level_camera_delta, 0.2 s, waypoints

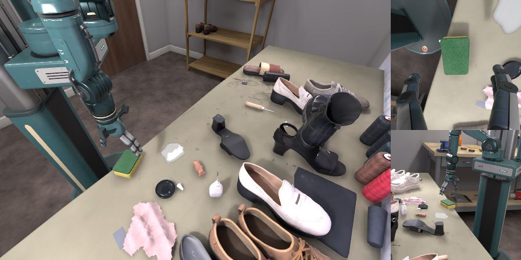R -247 456 387, 0 100 0, 97 0 -25, 106, tips 0 -64 122, 10 63 123, -10 63 123. Camera 563, 0 70 72, 100 1 0

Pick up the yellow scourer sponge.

R500516500500500500486t500513501i500488500m500488500
